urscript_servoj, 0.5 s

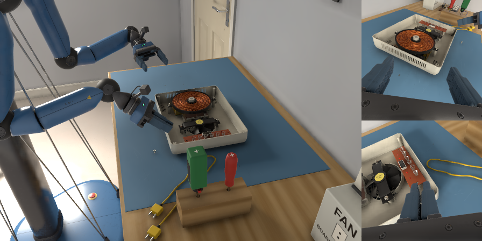R joints -11 -24 125 -31 -55 -141, 453 -240 104, 76 -29 -58, -35 -94 0, 8. L joints 26 1 99 71 -98 98, 486 179 139, 34 -87 -35, -93 -36 0, 94. Torso joints 715. Base. Camera 322 -1040 690, 18 80 -57, 97 -24 -3
servoj([-0.1907, -0.4169, 2.1768, -0.5482, -0.9575, -2.4598]) # right
rq_move(233) # right
servoj([0.4462, 0.0261, 1.7271, 1.2333, -1.7017, 1.7135]) # left
rq_move(0) # left
set_torso([0.715])
set_base([0.000, 0.000, 0.0000])

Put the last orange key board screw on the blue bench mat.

servoj([-0.3875, -0.6265, 2.1346, -0.8137, -0.8945, -2.0539]) # right
rq_move(255) # right
servoj([0.4464, 0.0274, 1.7251, 1.2330, -1.7015, 1.7131]) # left
